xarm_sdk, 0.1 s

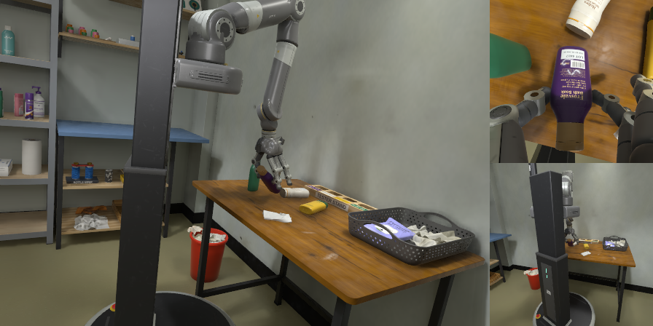R 375 202 853, 14 12 -98, 53 -85 -3, 57, tips 0 -41 175, 30 98 175, 0 39 178, -30 94 177. Base. Camera -46 -1096 1162, 23 95 -19, 97 -21 13
arm.set_servo_cartesian([375.4, 201.9, 853.1, -178.5, -10.6, 31.7])
arm.set_gripper_position(317)
arm.move_thumb(0.0, -41.5, 175.4)
arm.move_index(30.3, 98.2, 175.3)
arm.move_middle(0.0, 38.6, 177.5)
arm.move_ring(-30.3, 94.3, 176.5)
base.move(0.0, 0.0, 0.0)

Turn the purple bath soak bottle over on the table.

arm.set_servo_cartesian([364.8, 199.6, 835.9, -179.3, -18.8, 33.0])
arm.set_gripper_position(235)
arm.move_thumb(0.0, -21.0, 170.6)
arm.move_index(30.3, 98.4, 175.1)
arm.move_middle(0.0, 8.6, 169.0)
arm.move_ring(-30.3, 94.1, 176.6)
